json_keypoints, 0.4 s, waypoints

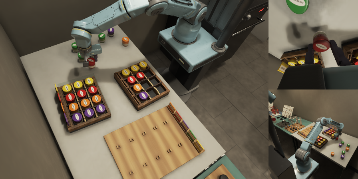R 695 -68 86, 1 0 -100, -98 19 -1, 41. Base. Camera 914 581 861, -36 -41 -84, -83 55 9
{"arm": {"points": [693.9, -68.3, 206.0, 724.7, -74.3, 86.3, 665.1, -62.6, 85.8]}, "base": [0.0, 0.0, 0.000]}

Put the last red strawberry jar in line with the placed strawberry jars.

{"arm": {"points": [619.5, -9.8, 229.4, 642.3, 3.3, 109.5, 598.5, -22.8, 109.2]}, "base": [0.0, 0.5, 0.000]}
